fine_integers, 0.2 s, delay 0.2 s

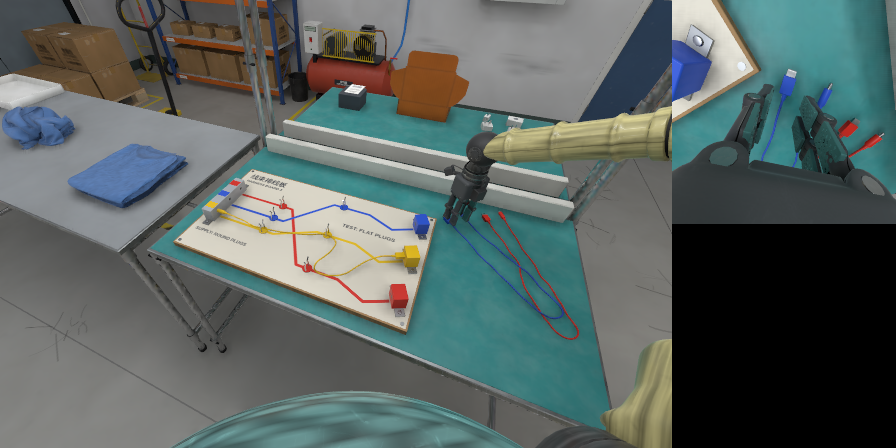R 723 -493 32, 1 1 -100, 22 -97 0, 36. Camera 130 -14 660, 69 -11 -71, -16 -99 0
72262,-49321,3180,-31164,-3520,-152,3610

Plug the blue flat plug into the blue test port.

72617,-49094,1176,-31168,-3385,-149,3110
